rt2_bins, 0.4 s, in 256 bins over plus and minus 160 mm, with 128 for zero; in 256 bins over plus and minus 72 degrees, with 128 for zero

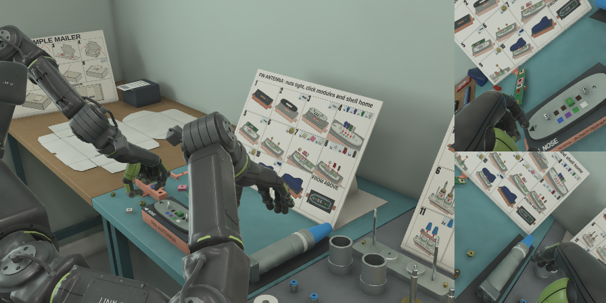R 409 -274 153, 0 1 -100, 98 18 1, 96, tips 15 -12 123, 21 106 124, 4 106 125, -13 107 122, -28 104 102. L 374 64 81, -1 -1 -100, -100 -1 1, 15, tips 17 -26 106, 17 -68 107, 6 -43 74, -10 -40 66, -21 -39 60. Base. Camera -93 -928 641, 53 75 -40, 80 -59 -6

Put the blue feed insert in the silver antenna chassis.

0 128 128 128 128 128 128 0 128 128 128 128 128 128 128 128 128 128 128 128 128 128 128 166 192 120 128 126 127 216 128 128 128 128 128 128 128 128 128 128 128 128 128 128 128 128 128 128
